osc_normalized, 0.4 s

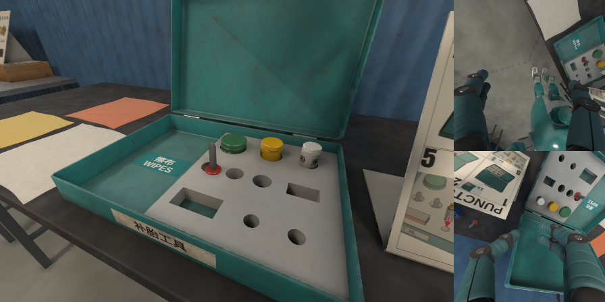R 310 -374 322, 17 -7 -98, 47 88 2, 28, tips 0 -23 146, 12 22 147, -12 21 146. L 474 233 484, 0 0 -100, 0 -100 0, 126, tips 0 75 145, 12 -74 147, -12 -74 147. Base. Head -31 32. Camera 185 -47 242, 73 -44 -52, -52 -85 0

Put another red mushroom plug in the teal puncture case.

[-0.150, -0.365, 0.034, -0.014, -0.018, -0.100, 0.55, 0.000, 0.000, 0.000, 0.000, 0.000, 0.000, 0.000, 0.000, 0.000, 0.000, 0.000, 0.000, 0.000, 0.000, 0.000, -1.00, 0.000, 0.000, 0.000, 0.000, 0.000, 0.000, 0.000, 0.000, 0.000, 0.000, 0.000, 0.000, 0.000, 0.000]
